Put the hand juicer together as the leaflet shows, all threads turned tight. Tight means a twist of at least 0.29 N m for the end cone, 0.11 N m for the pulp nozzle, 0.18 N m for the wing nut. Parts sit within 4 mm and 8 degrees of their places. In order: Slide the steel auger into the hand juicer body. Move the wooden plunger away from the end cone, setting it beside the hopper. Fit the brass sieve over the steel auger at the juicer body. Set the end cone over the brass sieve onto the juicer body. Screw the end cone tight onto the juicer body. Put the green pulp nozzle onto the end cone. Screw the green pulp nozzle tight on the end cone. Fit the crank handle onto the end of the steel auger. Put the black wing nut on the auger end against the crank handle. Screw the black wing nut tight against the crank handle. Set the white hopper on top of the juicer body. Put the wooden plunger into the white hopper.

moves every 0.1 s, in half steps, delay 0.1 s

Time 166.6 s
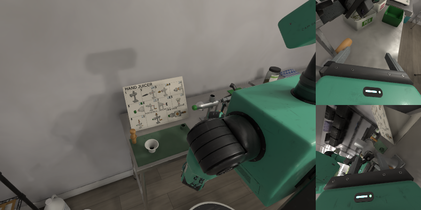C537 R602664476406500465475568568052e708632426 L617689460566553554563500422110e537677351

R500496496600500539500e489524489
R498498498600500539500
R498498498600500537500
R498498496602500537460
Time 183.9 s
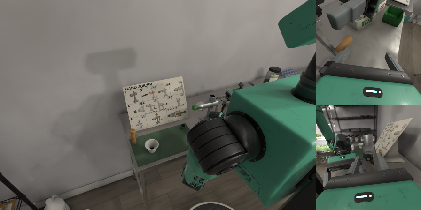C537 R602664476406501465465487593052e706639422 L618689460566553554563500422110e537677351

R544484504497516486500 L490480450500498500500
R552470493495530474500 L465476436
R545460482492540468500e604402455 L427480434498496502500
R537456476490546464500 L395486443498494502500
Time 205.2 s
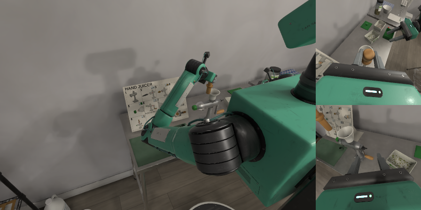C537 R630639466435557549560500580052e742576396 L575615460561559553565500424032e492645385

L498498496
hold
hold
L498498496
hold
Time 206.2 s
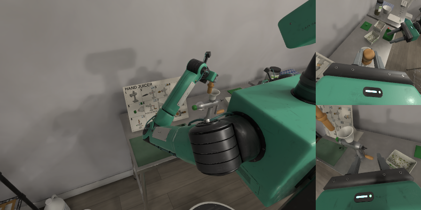C537 R630639466435557550560500580052e742576396 L580616464562558553565499424032e495644387

L542520536
L531532526502500498500
L515542513
L504548502
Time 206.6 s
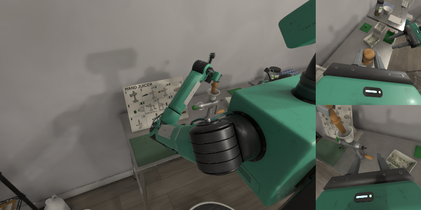C537 R630639466435557549560500580052e742576396 L587621471562558553565500424032e501645389

L498548496
L498544496
L500536496
L500526496
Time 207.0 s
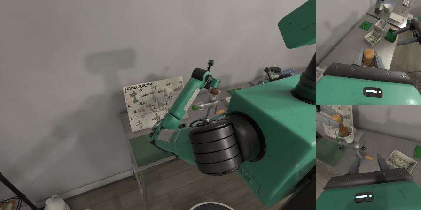C537 R630639466435557549560500580052e742576396 L587632471562557553565500424032e501651384

L498514498
hold
hold
hold
hold
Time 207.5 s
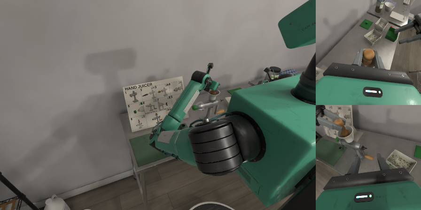C537 R630639466435557549560500580052e742576396 L587634471562557553565500424032e501652383

hold
L500496496
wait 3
L498500496
L498504496
L498506496
L498508498
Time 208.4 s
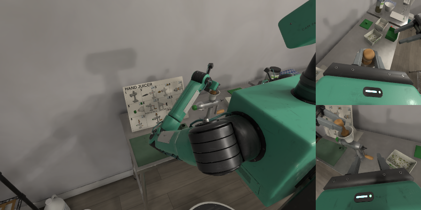C537 R630639466435557549560500580052e742576396 L587634471562557553565500424032e501652383

L500508498
L500508498
L500508496
L498508496
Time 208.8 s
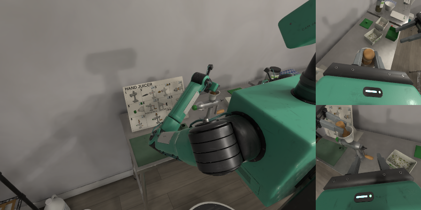C537 R630639466435557549560500580052e742576396 L587636471562557553565500424032e501653382

L498506496
L498498496
hold
hold
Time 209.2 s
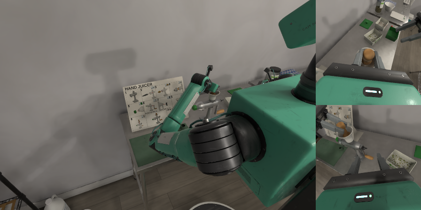C537 R630639466435557550560500580052e742576396 L587637471563557553565500424032e501653381

hold
hold
hold
L500498496500500500528
hold
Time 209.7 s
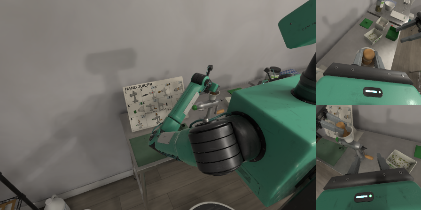C537 R630639466435557549560500580052e742576396 L587637471562557553565500424033e501653382

hold
L498498498
L494492494
L485480487
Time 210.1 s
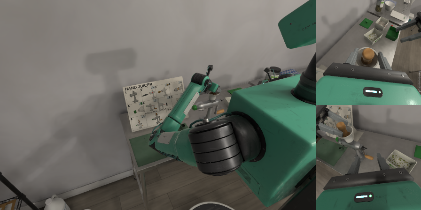C537 R630639466435557549560500580052e742576396 L587637471562557553565500424060e501653382

L473464475
L462450466
L450438456
L439428445
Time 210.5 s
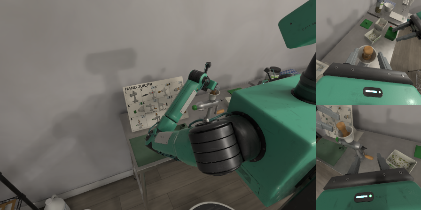C537 R630639466435557549560500580052e742576396 L581629466562557553565500424060e496652381

L437428443
L448440451
L464458466
L483480483e494496498
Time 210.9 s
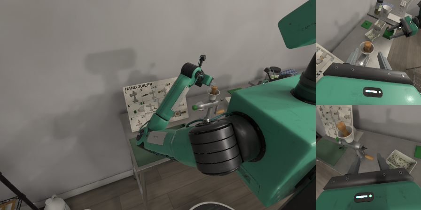C537 R630639466435557549560500580052e742576396 L570616456562557553565500424060e486647380

hold
hold
hold
hold
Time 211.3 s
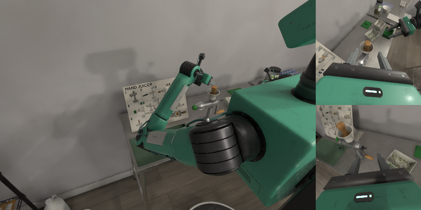C537 R630639466435557549560500580052e742576396 L568614455562557553565500424060e486646379

hold
L498500496
L498500496
hold
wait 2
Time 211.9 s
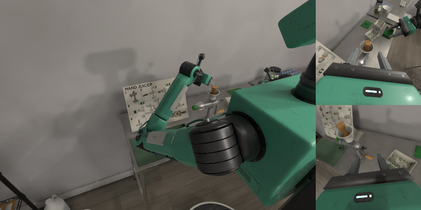C537 R630639466435557549560500580052e742576396 L568615455562557553565500424060e485647379

hold
hold
hold
hold
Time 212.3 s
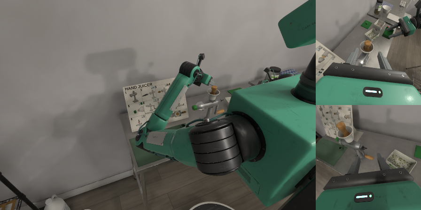C537 R630639466435557549560500580052e742576396 L568615455562557553565500424060e485647379

hold
